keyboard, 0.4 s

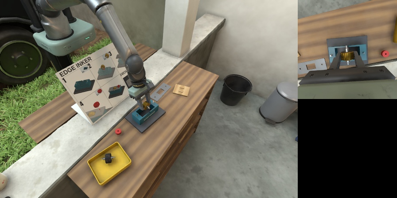R -17 639 522, 20 96 -19, -70 0 -72, 39. Base. Camera 732, 0 75 66, 100 0 0

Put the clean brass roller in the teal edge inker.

> f6 x10
